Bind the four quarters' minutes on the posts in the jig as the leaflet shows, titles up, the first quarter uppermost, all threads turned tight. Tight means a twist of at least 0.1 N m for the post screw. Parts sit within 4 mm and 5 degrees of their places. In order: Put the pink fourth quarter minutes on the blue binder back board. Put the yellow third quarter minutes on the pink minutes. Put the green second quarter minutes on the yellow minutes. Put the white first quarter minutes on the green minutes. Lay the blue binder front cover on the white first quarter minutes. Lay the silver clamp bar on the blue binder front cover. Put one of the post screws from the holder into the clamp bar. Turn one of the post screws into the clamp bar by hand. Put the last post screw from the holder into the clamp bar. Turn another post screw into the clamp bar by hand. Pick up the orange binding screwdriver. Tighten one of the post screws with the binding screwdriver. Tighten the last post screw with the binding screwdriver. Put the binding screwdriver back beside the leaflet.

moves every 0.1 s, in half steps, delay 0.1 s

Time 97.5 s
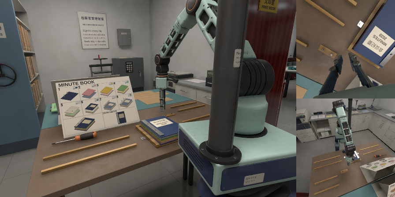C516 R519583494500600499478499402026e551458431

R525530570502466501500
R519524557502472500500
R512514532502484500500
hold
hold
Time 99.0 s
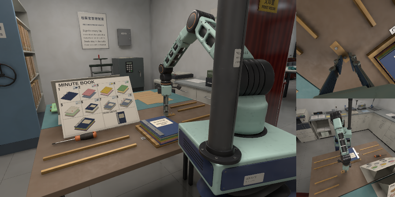C516 R525596507500600500502500400026e555474444

hold
R500500502
R501500504500500500474
hold
hold
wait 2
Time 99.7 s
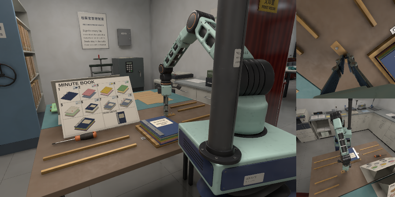C516 R525596508500600500502500400011e555474444

hold
hold
hold
R500498500
R500490500
R500482500
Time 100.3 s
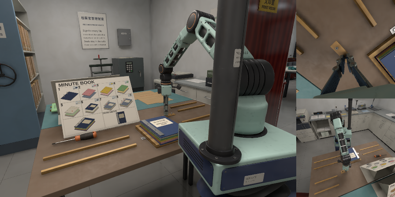C516 R525596508500600500502500400010e555474444

R500472500
R498470500
R498478500
hold
R500500500
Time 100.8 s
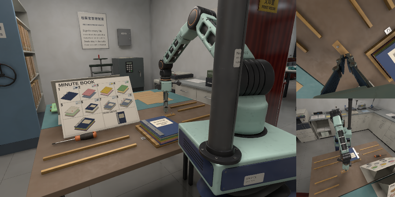C516 R525590508500600500502500400010e555471442

hold
R499498494502496500500
R491482463504472501500
R485464427505446503500
R483456411507434503500
R483460410504432501500
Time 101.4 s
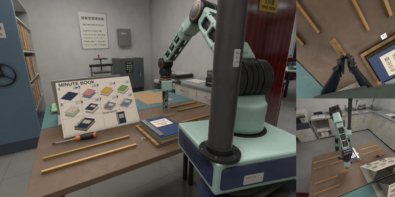C516 R523586500499600503523503403010e558463437

R481466412502432501500
R481470410503432503500
R481476410503432505500
R481480412503432505500
R479484410501430506500
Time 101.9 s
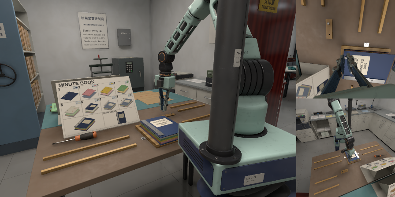C516 R517577473492600506581510442010e566447418

R480486412499432506500
R481490412499432506500
R481496410499432506500
R481502408497432507500
R480506414497434507500
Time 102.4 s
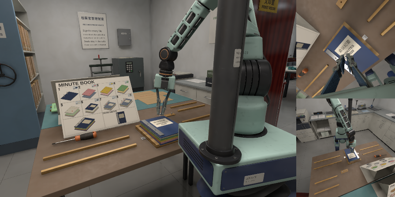C516 R512574450486599502599514496010e571442411

R482506424497442507500
R486506440497454505500
R492504465497472503500
hold
hold
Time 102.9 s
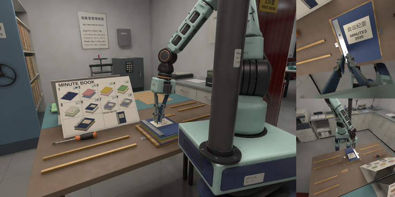C516 R508575432483598493589519542010e575443412

hold
R495518505
R490536509
R487540507
R490530502
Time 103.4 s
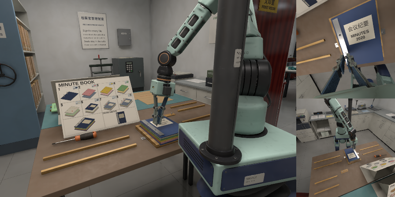C516 R507579433483598491589519542010e574446416

R496516499502500500500
hold
hold
hold
R502502500
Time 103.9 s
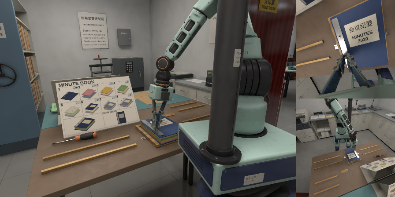C516 R506583434483598492589519542010e571447419

R502504500
R500506500
R500506500
R500500500
hold
hold
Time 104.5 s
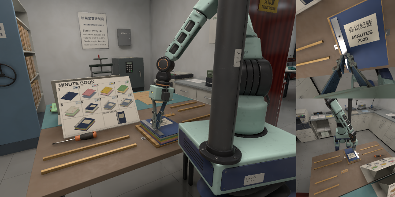C516 R506584434483598492589519542010e571448420

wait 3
R500502500
hold
R502502501
hold
R504504501
hold
hold
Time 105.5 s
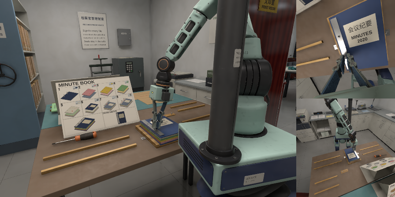C516 R506584434483598492589519542010e571448420

R502502501500498498500
R502502500503498493500
R500504500505500486500
R500504498508500484500
R500502498508500482500
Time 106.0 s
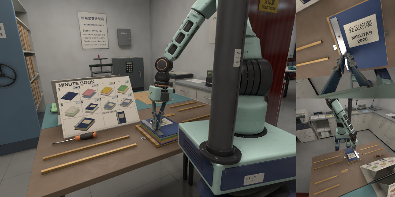C516 R506585434488599494589513543010e564447419

R502502500508502482500
R500500498508500484500
R500500500506500490500
hold
hold
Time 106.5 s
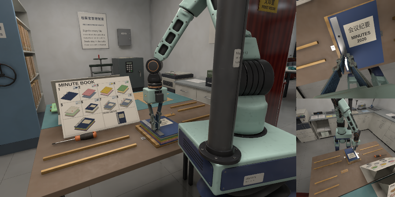C516 R505585433500600500590500543009e556446416

hold
R502502500
R502504500
R500500500
hold
